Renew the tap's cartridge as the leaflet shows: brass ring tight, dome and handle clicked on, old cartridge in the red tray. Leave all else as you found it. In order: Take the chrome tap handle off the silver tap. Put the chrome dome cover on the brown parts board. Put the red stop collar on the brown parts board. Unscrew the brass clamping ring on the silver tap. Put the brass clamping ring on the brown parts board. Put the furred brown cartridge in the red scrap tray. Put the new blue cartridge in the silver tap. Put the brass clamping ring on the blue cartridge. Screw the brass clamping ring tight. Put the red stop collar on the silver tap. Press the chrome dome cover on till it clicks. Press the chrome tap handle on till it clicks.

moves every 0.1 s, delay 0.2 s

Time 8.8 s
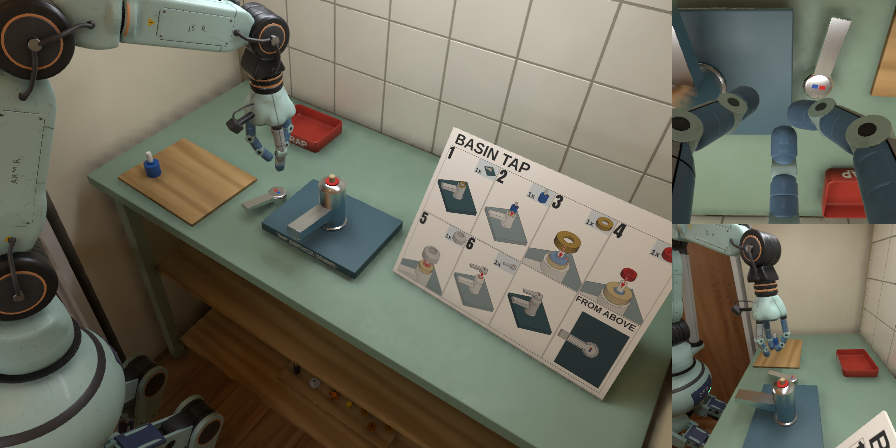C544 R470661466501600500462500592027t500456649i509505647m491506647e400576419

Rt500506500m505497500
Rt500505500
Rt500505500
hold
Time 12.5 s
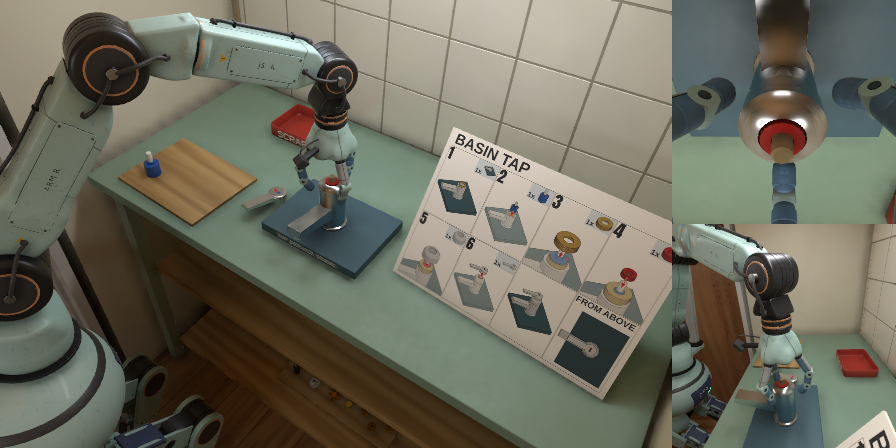C544 R499674458500600500462500592068t500458647i536521647m463521647e422589423

Rt500506500i495497500m505497500
Rt500506500i495497500m505497500
Rt500506500i495497500m505497500
Rt500501500i495497500m505497500
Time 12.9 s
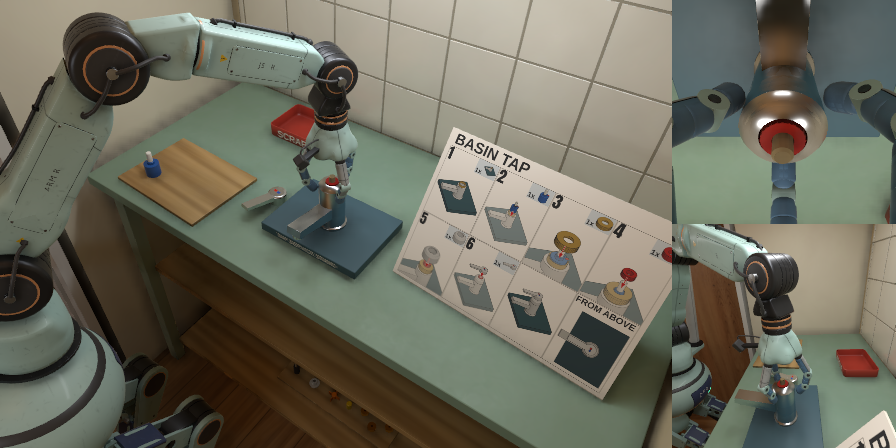C544 R499674458500600500462500592054t500465647i530517647m469518647e422589423

Ri499500500m505497500
Rt500514495i484491494m515491494
Rt500527489i470482484m529484484
R500498500t500536482i460477472m539478473
R500488500i461477473
R500477500m537478475
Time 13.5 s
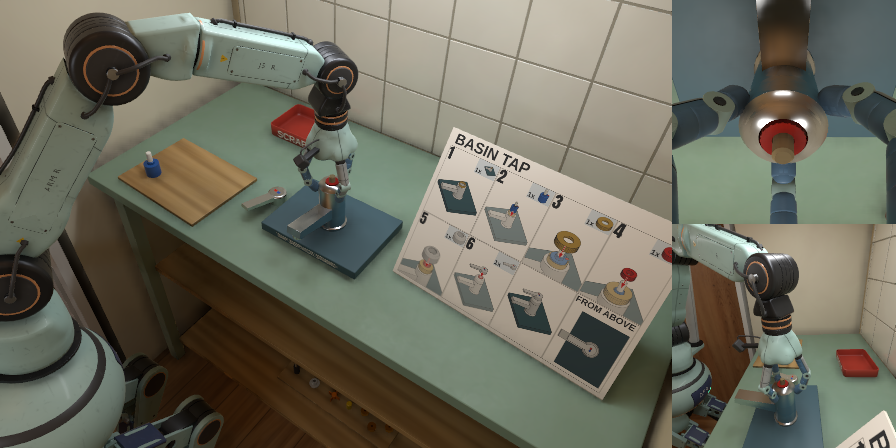C544 R499674458500600500462500592047t500468646i528516646m473515646e422589423

R500470500
R498468501t500533484i462476474
R485475504
R471486508
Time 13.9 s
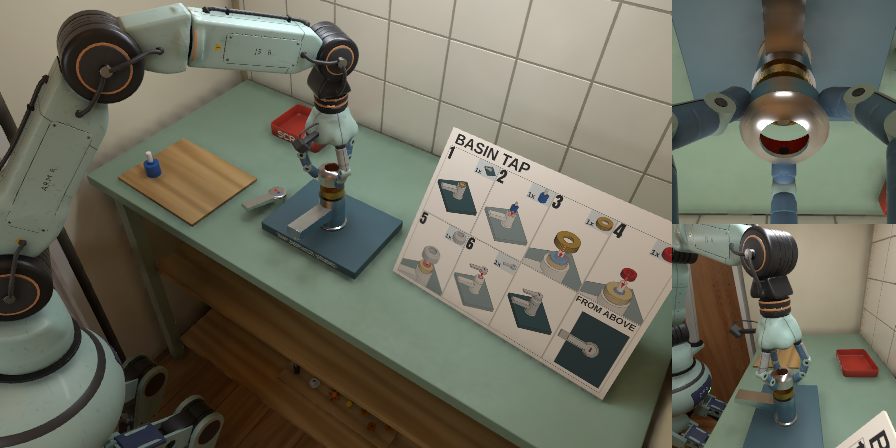C544 R498662458500600500462500592047t500468646i527517646m473515646e419587422

R457496513
R450503515
R447508515
R448511515
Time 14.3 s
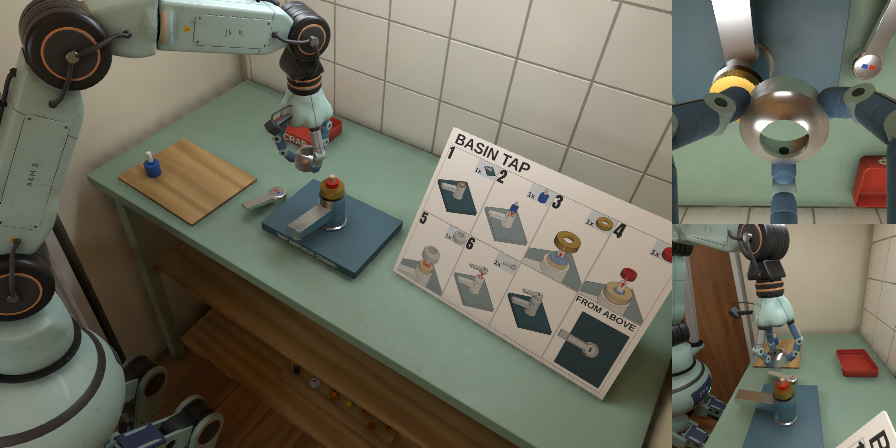C544 R481659463501600500462500592047t500468646i527517646m473515646e407579421

R448514515
R448515515
R449517515i462475474
R450519515
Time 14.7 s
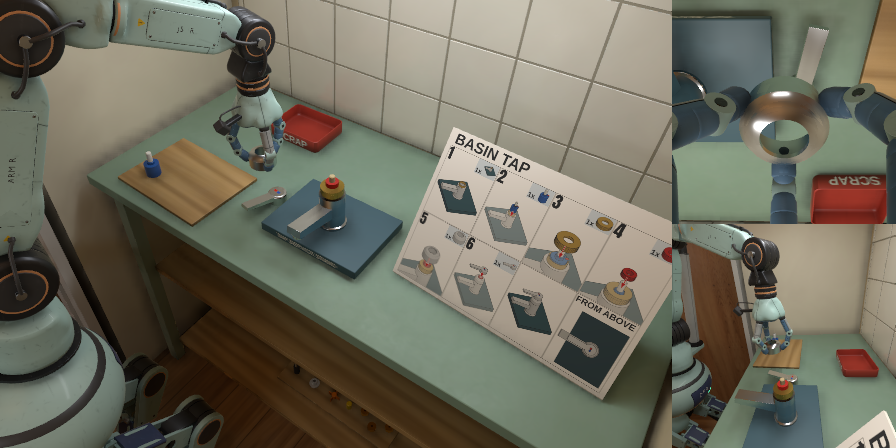C544 R459665470501600500462501592047t500468646i527517646m473515646e395574417

R452522514
R452525513
R456529513
R462531511
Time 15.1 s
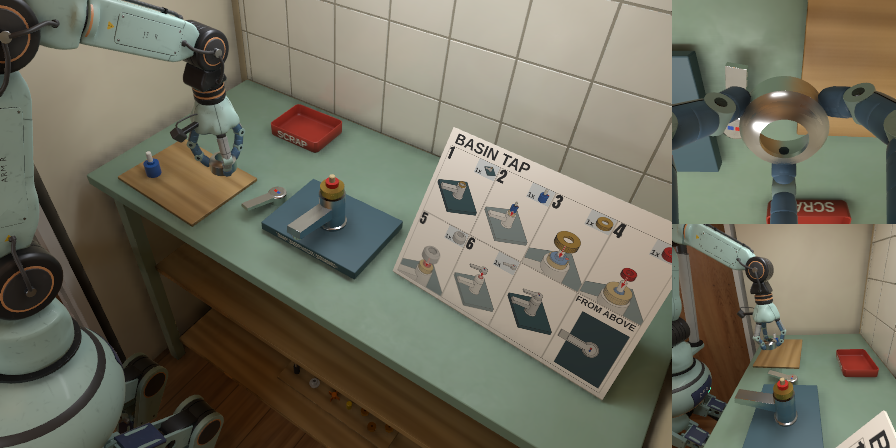C544 R437674477501600499462501592047t500468646i527517646m473515646e389573415

R475529507
R488522504
R496512502501500501500
R499504500i462474474
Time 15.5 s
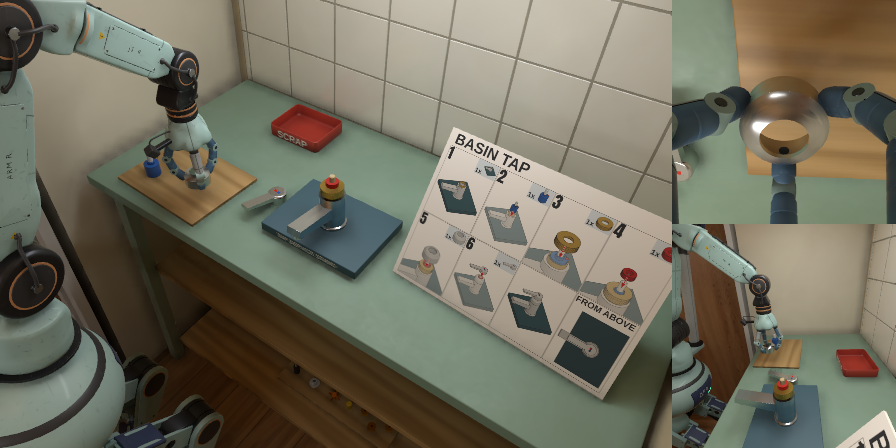C544 R426686481501600499462501592047t500468646i527517646m473515646e390574419

hold
hold
R500507500
R500515500
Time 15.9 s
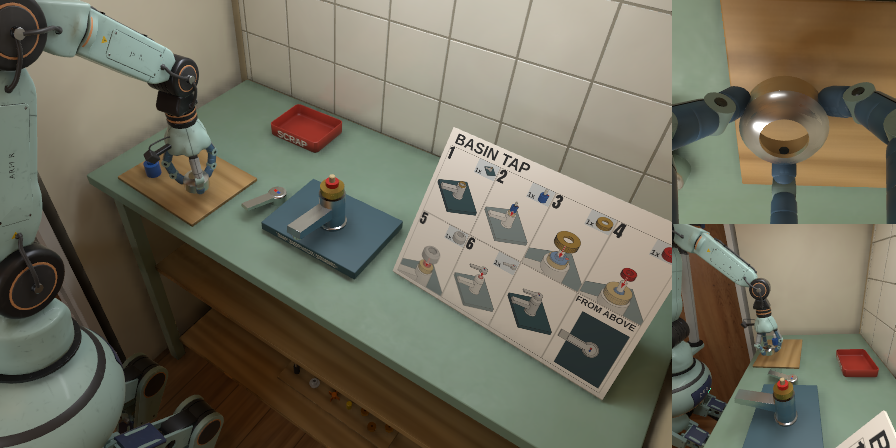C544 R425688480500600500462500592047t500468646i528516646m474515646e390574419

R500521500
R500521500
R500515500
R500508500t500526489i470479482m530483483
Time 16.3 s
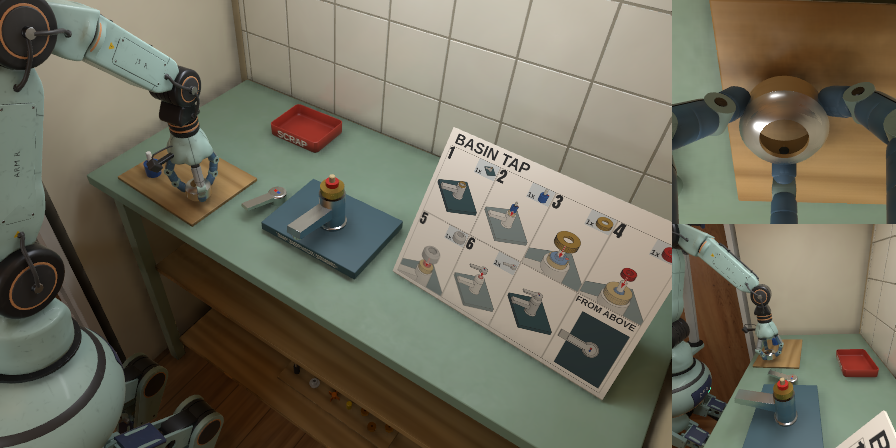C544 R425696481500600500462500592047t500468646i528516646m474515646e393576423

Rt500509497i489492496m511494496
Rt500499500i501500500m499500500
Rt500497500i502501500m497501500
Rt500495500i504502500m496502500
Rt500492500i506504500m493504500
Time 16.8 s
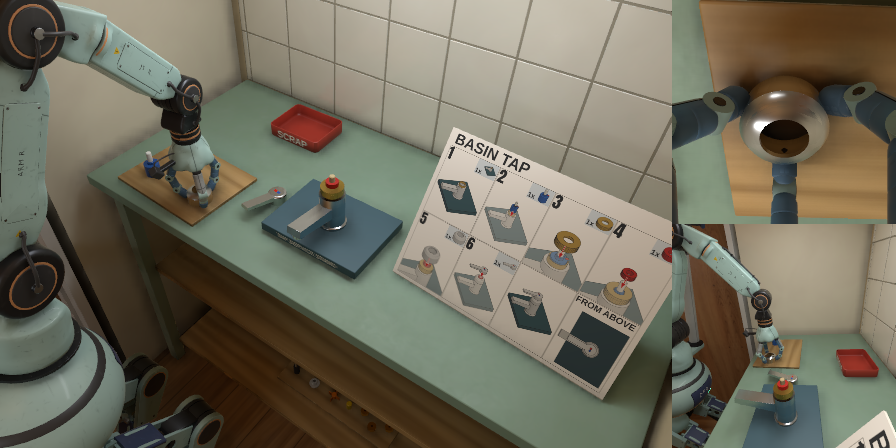C544 R425698481500600500462500592051t500466646i529517647m472516646e393576425

Ri506503500
Rt500497500i503502500
R500499500t500498500i503502500m496502500
R500494500i502501500
